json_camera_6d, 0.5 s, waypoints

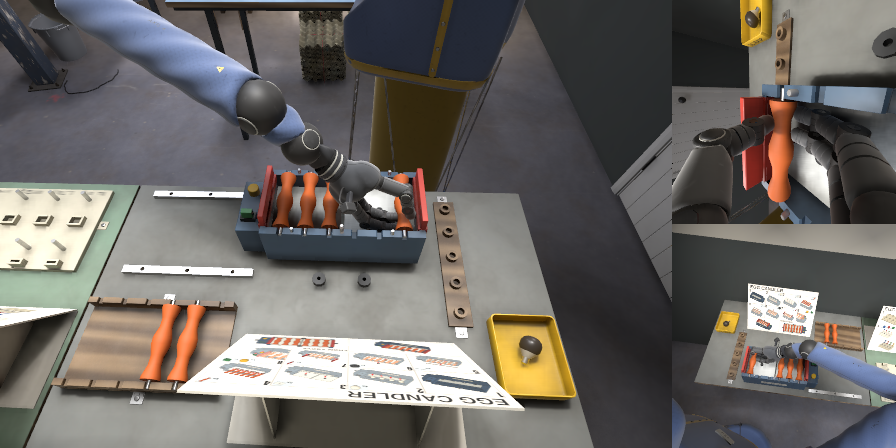R 135 -15 777, 75 49 45, -65 38 66, 21, tips 0 -23 176, 15 21 178, -15 20 177. Base. Camera 1570, -2 -56 -83
{"arm": {"position": [0.135, -0.015, 0.777], "rotation": [-0.146, 0.783, -0.604, -0.650, 0.384, 0.655], "gripper": 0.021, "thumb": [0.000, -0.023, 0.176], "index": [0.015, 0.021, 0.178], "middle": [-0.015, 0.020, 0.177]}, "base": [0.000, 0.000, 0.000]}

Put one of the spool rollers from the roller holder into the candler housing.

{"arm": {"position": [0.135, -0.017, 0.779], "rotation": [-0.147, 0.783, -0.604, -0.651, 0.384, 0.655], "gripper": 0.026, "thumb": [0.000, -0.025, 0.176], "index": [0.015, 0.024, 0.178], "middle": [-0.015, 0.023, 0.177]}, "base": [0.000, 0.000, 0.000]}
